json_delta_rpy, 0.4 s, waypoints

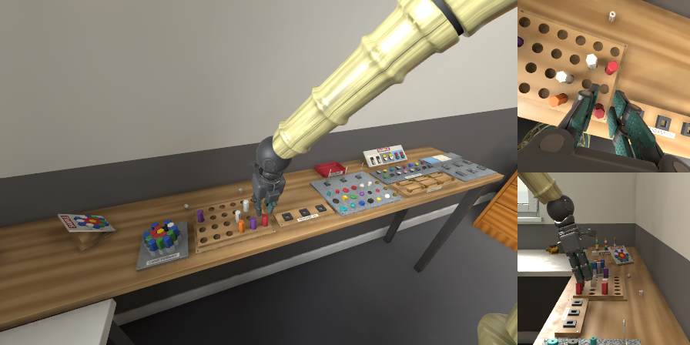R 606 -122 82, 30 4 -95, 14 -99 0, 26. Camera 138 -17 511, 83 -16 -53, -19 -98 0

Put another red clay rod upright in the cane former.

{"arm": {"position": {"x": -0.4, "y": -0.4, "z": -12.4}}}
